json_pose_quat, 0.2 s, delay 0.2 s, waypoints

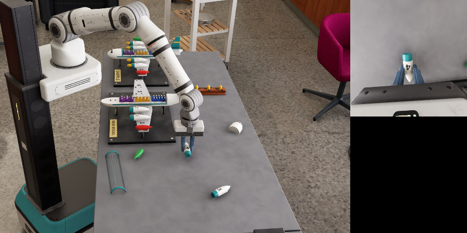R 195 -640 33, 0 0 -100, -79 61 0, 22. Base. Camera -779 -1566 1073, 58 60 -55, 74 -67 5
{"arm": {"position": [0.195, -0.640, 0.033], "rotation": [0.001, 0.439, -0.898, -0.001], "gripper": 0.022}, "base": [0.000, 0.000, 0.000]}

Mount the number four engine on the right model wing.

{"arm": {"position": [0.209, -0.582, 0.117], "rotation": [0.000, 0.347, -0.938, -0.003], "gripper": 0.000}, "base": [0.000, 0.000, 0.001]}
